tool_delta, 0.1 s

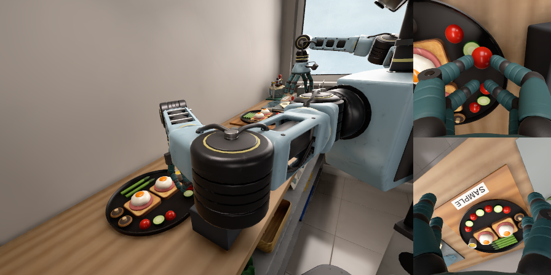R 463 199 1003, 0 100 0, -94 0 -35, 112, tips 19 -66 131, 19 66 131, -19 66 131, -19 -66 131. L -93 350 475, 1 100 0, 70 0 -72, 17, tips 19 16 131, 19 -17 131, -19 -11 129, -19 10 129. Base. Camera 418, -3 39 92, 100 8 0

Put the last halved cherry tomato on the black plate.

R500500500 L470501520500499502485t500496499i500508497m500500500r500499500 B500500500
